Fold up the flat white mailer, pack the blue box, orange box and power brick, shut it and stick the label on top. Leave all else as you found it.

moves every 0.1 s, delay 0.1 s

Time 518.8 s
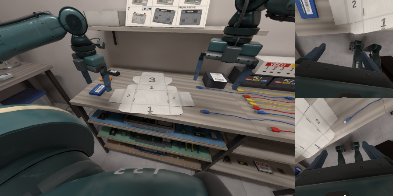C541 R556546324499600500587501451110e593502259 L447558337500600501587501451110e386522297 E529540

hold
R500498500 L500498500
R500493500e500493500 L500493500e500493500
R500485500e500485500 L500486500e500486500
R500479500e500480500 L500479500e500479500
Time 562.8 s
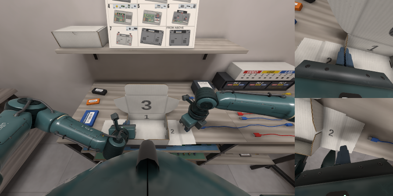C545 R547612307500600500587500550000e619549280 L471620322500559581600500501003e403563296 E500545

R538520511500528500500
R527519508500520500500
R515518505500512499500
R506518502
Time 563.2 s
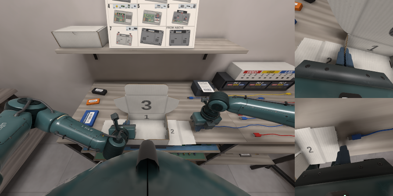C545 R565622312499600500600501505000e625550269 L471620322500559581600500501003e403563296 E500545

R502514501
R500507500
hold
R499502501500500500500
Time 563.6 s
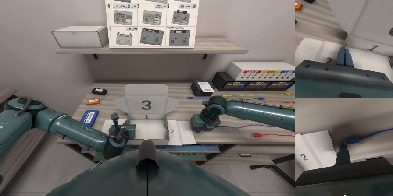C545 R567627313500600500600500500000e625551269 L471620322500559581600500501003e403563296 E500545

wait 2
R496501500 L499507500500500498500
R493500499500501500500 L499507500500500497500
R490499499 L499507501500500496500
R490499500 L499507501500500497500
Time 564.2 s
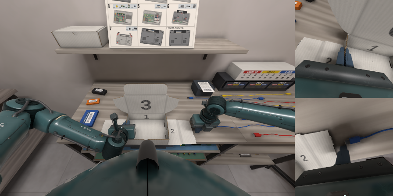C545 R566627312500600500600500499000e624552270 L471620322501559581600498501003e402563295 E500545

R491500501
R492501500500500502500
R495500500500500508500
R498499500500500514500
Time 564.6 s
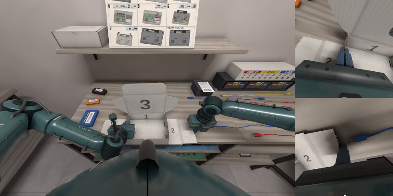C545 R562627312500600500600500499000e623553272 L471620322502559581600495501003e401563294 E500545

R499498500500499517500
R499498500500499517500
R500498501501500517500
R500498501501501516500
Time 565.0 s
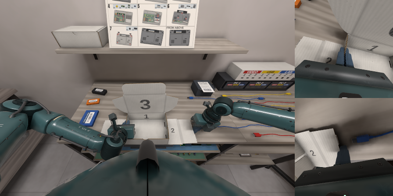C545 R561626312476597499597524500000e628551264 L471620322503559581600495500003e401563294 E500545

R499497501500501515500
R499495501500500513500
R497490501500500508500
R495485501
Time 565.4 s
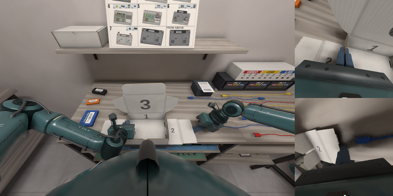C545 R561625312455589500589545499000e630550257 L471620322503559581600495500003e401563294 E500545

R491481501
R488480501e500493504 L500507501500500501500
R483479501 L500507501500500502500
R480479501500500500513 L500507501500500502500
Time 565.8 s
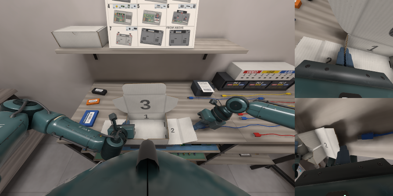C545 R559617312453588500588547499000e631547257 L471619322502559581600496501003e401563295 E500545

R480480500500500497500 L500507500500501502500
R481482500500500492524 L500507500500501502500
R481483500499500489500
R480484501499499487520
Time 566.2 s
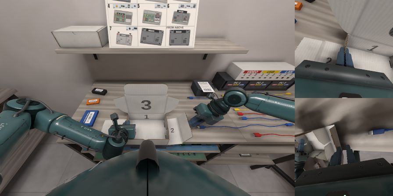C545 R551608312458591501591542499021e629546262 L471619322500559581600499501003e402563295 E500545

R479484501500500484500
R478484501500500482520
R477486501500500482500
R476489501500500483520
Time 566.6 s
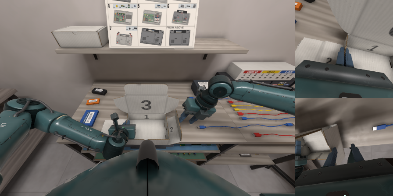C545 R544602312476597500597524499044e621545278 L471619322500559580600500500003e402563295 E500545

R475492501500500487500
R474494501500500492509
R476502501500500496500e474497522
R478511501
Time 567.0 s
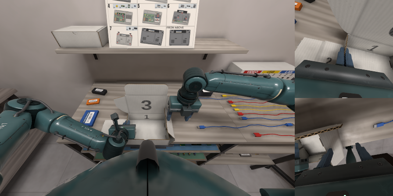C545 R532597312499600500600501499072e606543294 L471619322500559581600500500003e403563295 E500545

R482517501
R486519500 L499507501500500500500
R491521500
R494521500
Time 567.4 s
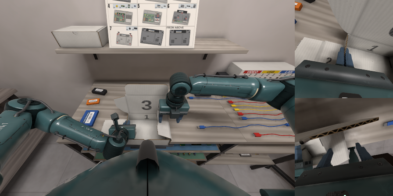C545 R525602312500600500600500499072e598545300 L471619322500559581600500500003e403564296 E500545

R496521500
R496520500499500500489
R496517500
R497515501500500500478
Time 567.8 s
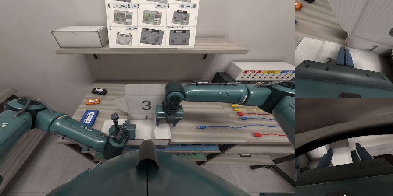C545 R522611312500600500600500499067e596550300 L471619322500559581600500500003e403564296 E500545

R499514500
R501514500500500499482
R502515500
R502516501500499499492
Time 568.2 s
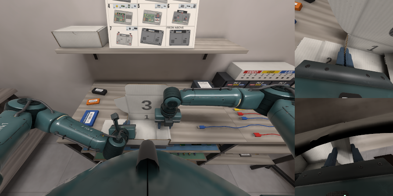C545 R521616312499600500600501499043e595553300 L471619322500559581600500500003e403564296 E500545

R503517501500499500495
R502518500500500500490e501505498
R504512500500500500489
R506505501500500500490
